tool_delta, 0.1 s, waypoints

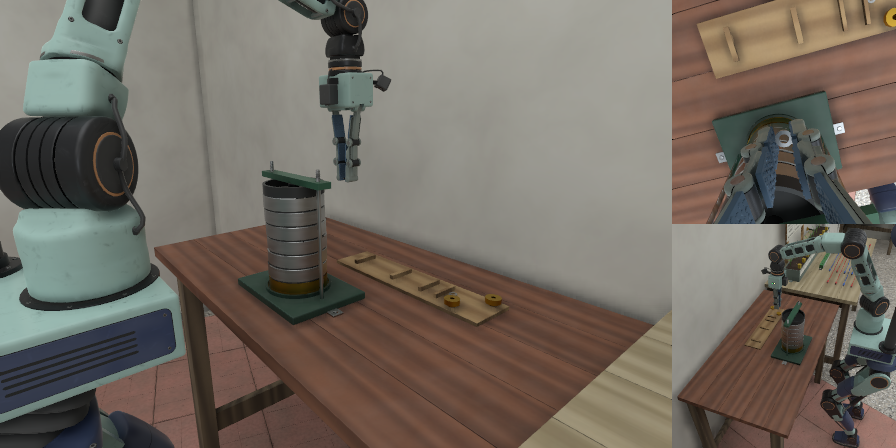R 20 126 833, 1 100 1, 61 0 -80, 15. Base. Camera 373, -1 27 96, 100 2 0

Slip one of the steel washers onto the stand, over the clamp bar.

R475468463500499500485 B499500500
